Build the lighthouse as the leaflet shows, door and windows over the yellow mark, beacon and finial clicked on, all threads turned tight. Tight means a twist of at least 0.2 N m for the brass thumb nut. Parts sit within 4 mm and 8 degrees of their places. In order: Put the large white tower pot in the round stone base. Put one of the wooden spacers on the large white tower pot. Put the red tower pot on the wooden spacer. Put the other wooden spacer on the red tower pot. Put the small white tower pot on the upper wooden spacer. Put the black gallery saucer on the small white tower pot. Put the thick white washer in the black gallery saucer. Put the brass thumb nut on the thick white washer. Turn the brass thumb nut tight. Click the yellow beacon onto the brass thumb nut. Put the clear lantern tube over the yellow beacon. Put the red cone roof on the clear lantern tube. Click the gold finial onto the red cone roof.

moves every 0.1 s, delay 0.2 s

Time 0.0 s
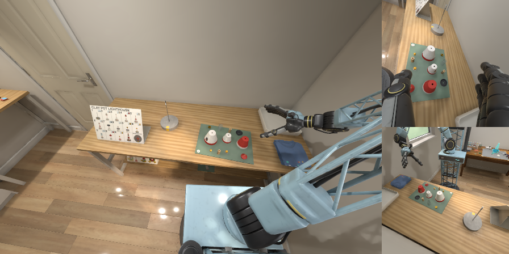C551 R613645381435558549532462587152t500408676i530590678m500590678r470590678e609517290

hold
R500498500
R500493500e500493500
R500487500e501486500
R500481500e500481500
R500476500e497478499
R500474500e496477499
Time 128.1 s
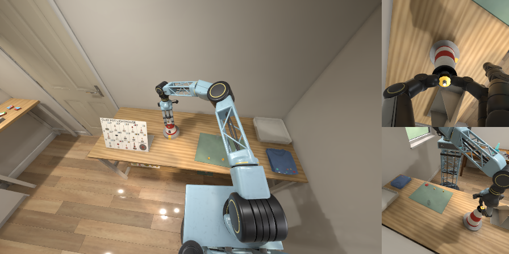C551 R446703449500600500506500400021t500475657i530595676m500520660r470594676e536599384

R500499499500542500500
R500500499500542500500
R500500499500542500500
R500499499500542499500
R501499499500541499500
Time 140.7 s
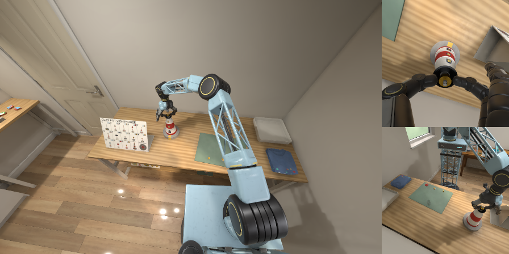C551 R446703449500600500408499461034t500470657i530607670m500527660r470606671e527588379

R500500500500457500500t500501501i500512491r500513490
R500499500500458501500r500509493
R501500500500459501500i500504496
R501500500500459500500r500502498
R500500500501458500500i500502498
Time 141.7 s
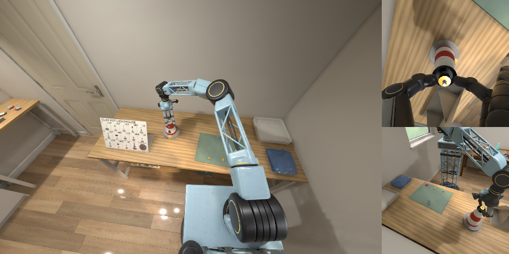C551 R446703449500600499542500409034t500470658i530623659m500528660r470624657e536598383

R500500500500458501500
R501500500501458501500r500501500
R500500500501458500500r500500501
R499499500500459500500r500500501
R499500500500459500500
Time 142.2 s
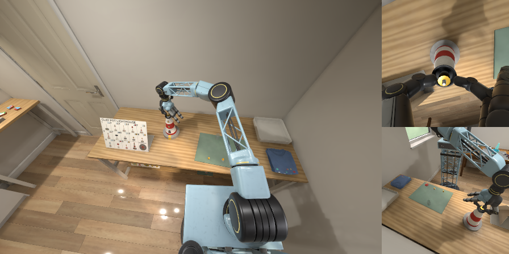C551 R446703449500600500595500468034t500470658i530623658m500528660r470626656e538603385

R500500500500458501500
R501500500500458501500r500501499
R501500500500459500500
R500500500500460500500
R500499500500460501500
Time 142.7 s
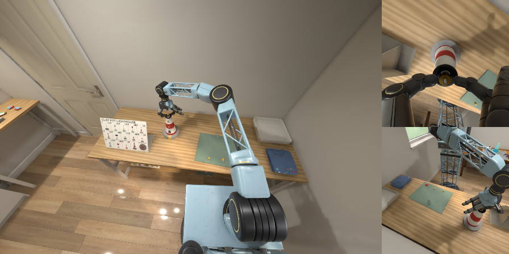C551 R446703449500600500590500544034t500470658i530623658m500528660r470623658e540607385

R500500500500460501500
R500500500500460500500
R499500500500460500500
R499499500500460500500
R501500500500460500500
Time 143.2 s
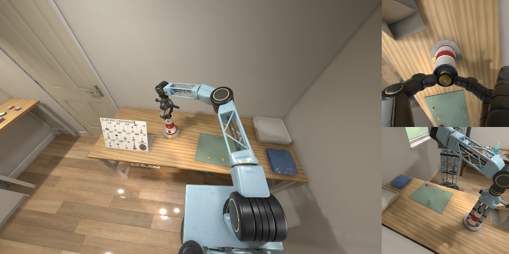C551 R446703449500600500534500594034t500470658i530623658m500528660r470623658e541610386

R500500499500460501500
R500500499500459501500e505513502
R500499500500461500500e505522502
R501500500500466500500
R501501500500475500500
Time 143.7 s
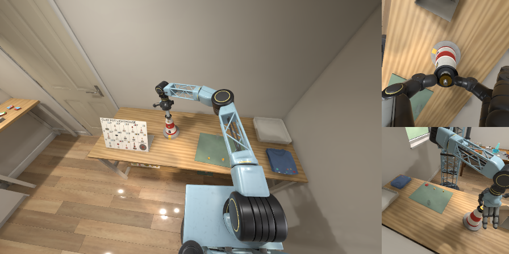C551 R446702449500600500460500591034t500470658i530623658m500528660r470623658e543616387

R500500500500488500500
R500500500500497500500
R500500500
hold
Rt500503500i500502498m500498500
Rt500505500m500495500
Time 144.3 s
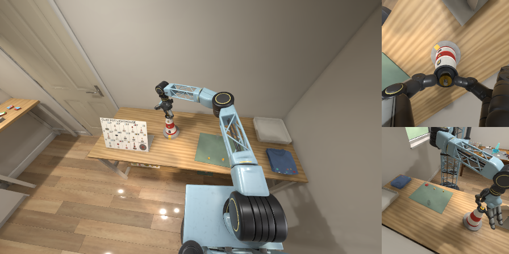C551 R446703449500600499439500580034t500470658i530623658m500528660r470623658e543618387

hold
Rt500504500i500502498m500495500
Rt500503500m500495500
Rt500503500m500501500
R500500500500505500500t500499499m500498499r500501499
R500500500500516500500t500501498i500501499m500495497r500499501
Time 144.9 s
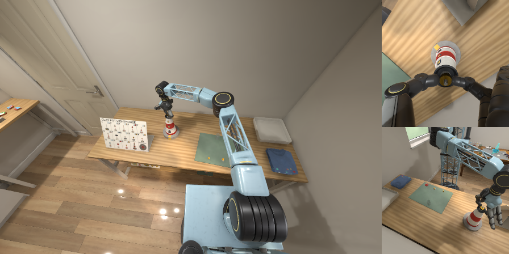C551 R446703449500600500440500580024t500476658i530622660m500523660r470623658e543618387

R500500500500526500500t500502497i500496503m500491496r500495504
R500500500500534500500t500504498i500493506r500491507e496480498
R501499500500539499500t500505498i500492506m500491497r500492507
R501498500500541499500t500504499i500494504r500492506
R501499500500541500500i500495503r500492506
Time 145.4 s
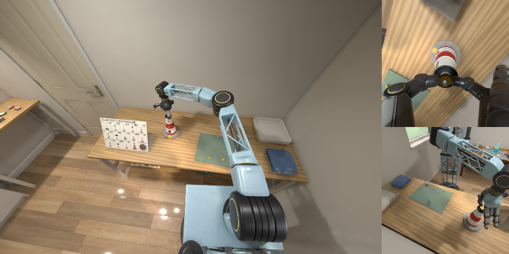C551 R446703449500600500479500598022t500476657i530615665m500521659r470616664e541612386

R501499499500540500500t500504498i500494504r500495503
R501499499500540500500i500493504r500499500
R501499499500540500500
R501499499500540500500i500496502r500503498
R501499499500540500500i500496502
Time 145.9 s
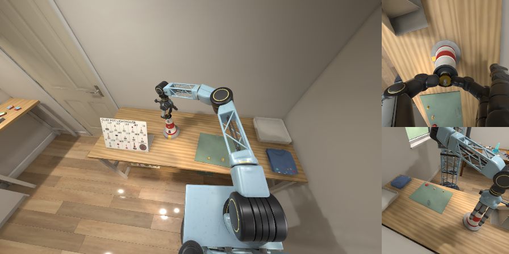C551 R446703449500600499553500585022t500476657i530605672m500521660r470604673e541609386

R501499499500541499500i500496502
R501499499500541499500
R501499499500540500500i500496501
R501499499500540500500
R501499499500541500500i500496501
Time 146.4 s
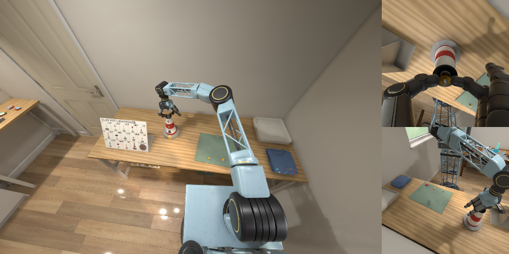C551 R446703449500600499597500524022t500476657i530599675m500521660r470604673e540606385

R500499499500542499500
R500499499500542499500
R500499499500542500500
R500499499501542500500
R500499499500542499500
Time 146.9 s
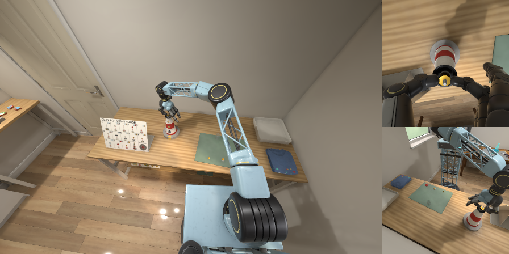C551 R447703449500600499586500449022t500475657i530594676m500520660r470604673e538602384

R500500499500542499500
R500499499500542500500
R501499499500542500500e494487496
R500499499500542499500
R500499499500541499500
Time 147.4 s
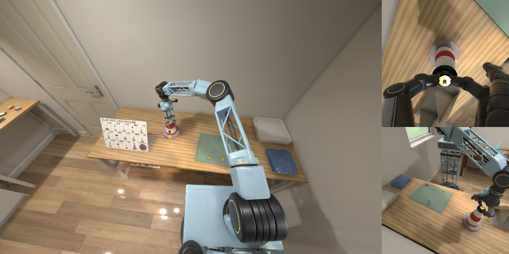C551 R446703449500600500530500405022t500475657i530594676m500520660r470604673e536598383

R500499499500541500500
R500499499500542500500
R500499500500542500500
R500499500500542500500
R501499499500543499500
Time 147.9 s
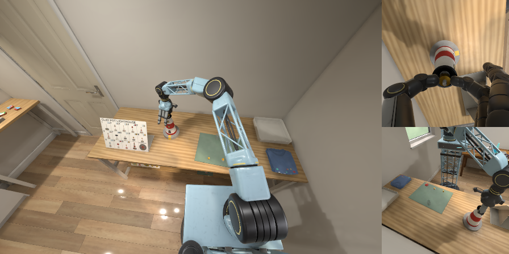C551 R446703448500600500454500411022t500475657i530594676m500520660r470604673e532593381

R501499500500544499500
R500499500500544500500
R500499500500543500500
R501499500500540500500
R501499500500534500500
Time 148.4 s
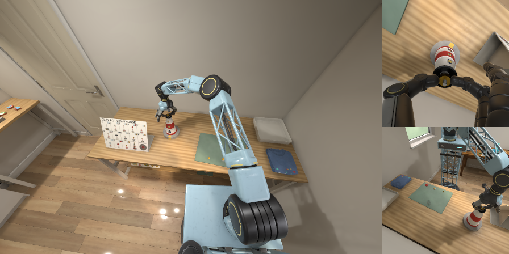C551 R446703449500600500402500482022t500475657i530594676m500520660r470604673e526587379

R501499499500524500500
R501499500500511500500
hold
hold
Rt500504499m500494497r500503498
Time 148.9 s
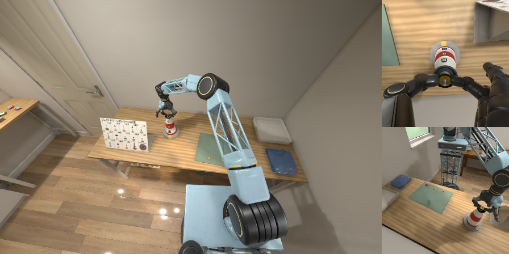C551 R446703449500600500403500526022t500476657i530594676m500521660r470604673e524586378

R501499499500499500500t500501500m500498499r500501499
Rt500499500m500500501r500501500
R500500500500498500500m500501500
R500500500500489500500t500499499r500502499
R500500499500477500500t500498500
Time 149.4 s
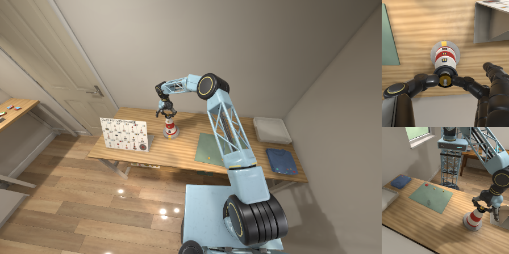C551 R446703449500600500403500524024t500475658i530594676m500522661r470603673e524586378

R501499500500466500500t500496500i500504498m500503500r500503498
R500499500500460501500t500496500m500505499
R500500499500457501500m500505499
R501500499500457500500t500499500i500511495m500503500r500508495
R500500500500457500500i500514492m500501500r500512491
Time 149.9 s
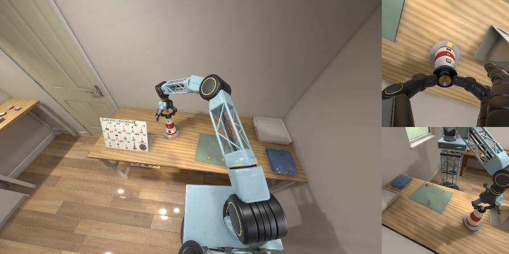C551 R446703449500600499407499462032t500471657i530598674m500527660r470606671e528589380

R500500500500456500500i500519488r500511491
R501500500500457501500i500516489r500510492
R501500500500458501500i500512491r500508494e511512505
R500499500501458501500i500506495
R500500500500458500500i500503497r500502498
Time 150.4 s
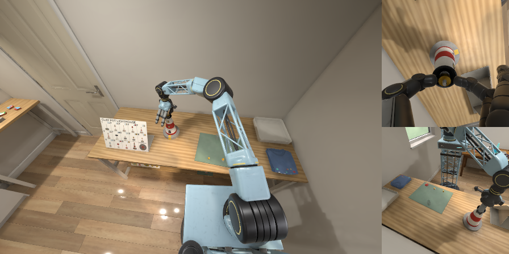C551 R446703449500600499464499407034t500471657i530621660m500528660r470622659e533595382

R500499499500459500500
R500500500500461501500i500501499r500503497
R501500500500466501500
R501500500500475500500
R500500500501488500500r500504496
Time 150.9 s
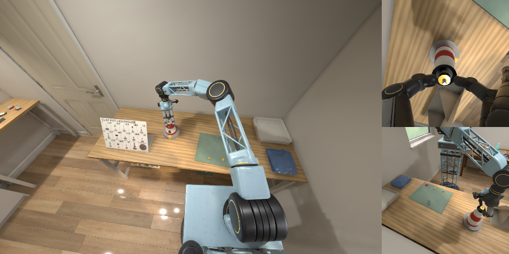C551 R446703449500600499532499405034t500471657i530624657m500528660r470622660e536599383

hold
Rr500504496
Rr500503497
Rt500503500m500498500
Rt500505500m500495500
R500499500
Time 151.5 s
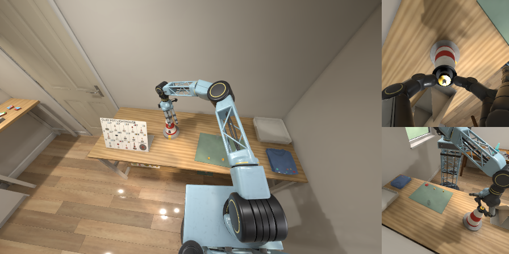C551 R446703449500600500547500412034t500471657i530624657m500528660r470621660e537600384

Rm500495500
R500500500t500498500m500495500
R500500500t500497500m500495500
R500500500500505500500t500499500m500499500
R500500500500515500500t500503499i500498502m500497498r500502498
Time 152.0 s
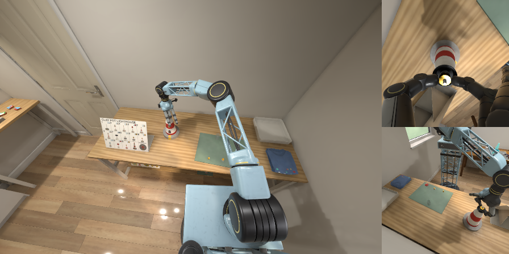C551 R446703449500600500547500412024t500473658i530624657m500521660r470621660e537600384

R500500500500526500500t500505498i500494505m500494497r500498501e494492498
R500500500499535500500t500506498i500493506m500492496r500494505
R500499500499540499500i500492506r500493505
R500499500500542499500t500505499i500492506m500492497r500495504
R500499500500542499500i500492506r500496503
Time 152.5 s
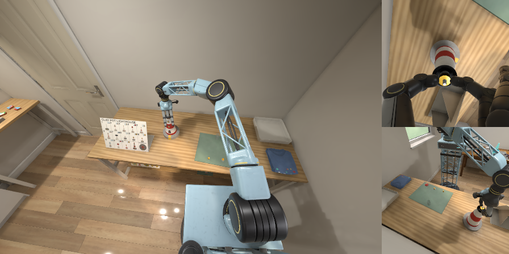C551 R446703449500600499505499400022t500475657i530618662m500520659r470615666e534596383

R500499500500542500500t500505498i500492505r500494504
R500500500500542500500i500492505m500491496r500497502
R500500500500542500500i500492505
R500499500500543500500i500492505r500498501e489489496
R500500500500544500500i500491504
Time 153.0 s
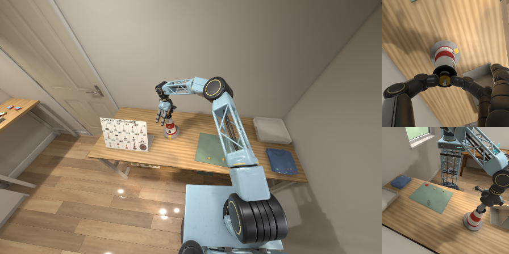C551 R446703449500600500432500427021t500475657i530606670m500520660r470608670e530591381

R501500500500544499500
R501499500499543499500i500495502r500497502
R501499500499540500500
R501500500500534500500
R501499500500523500500r500500499
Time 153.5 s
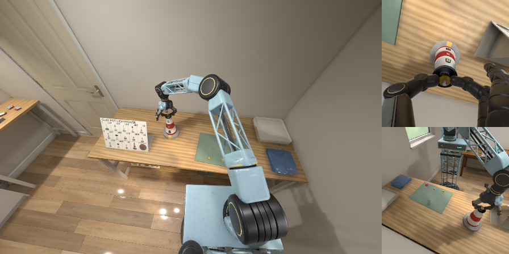C551 R446703449500600499400500500021t500476657i530596676m500520660r470604672e525587378

R501499500500510500500
Rr500499500
Rr500495502
Rr500494503
Rt500502499m500496498r500498501
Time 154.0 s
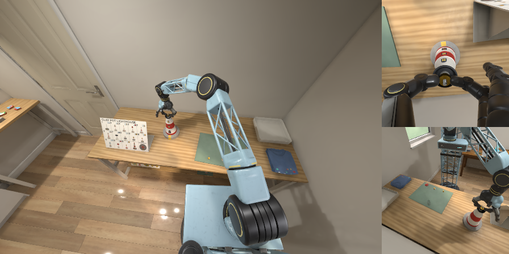C551 R446703449500600499404500528021t500476657i530595676m500520660r470603673e524586378

Rt500501500m500499500r500504498
R501500500500499500500t500499500m500501500
hold
R500500500500493500500t500498500
R500500499500482500500t500498500m500501500
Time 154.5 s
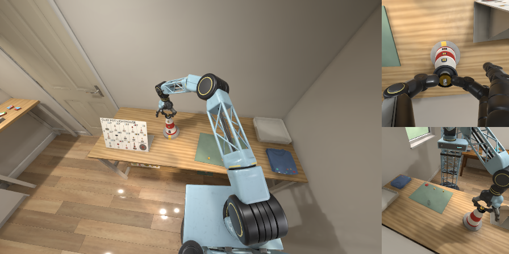C551 R446703449500600499404500527024t500475658i530595676m500522660r470602673e524586378

R501500499500470501500t500494500i500502499m500505500r500502499
R501500500500462501500t500495500i500515492m500506500r500512493e515511506
R501499500500458500500t500498500i500517491r500516490
R500500500500457500500i500516490m500502500r500514490
R499500499500457501500i500515490r500509492
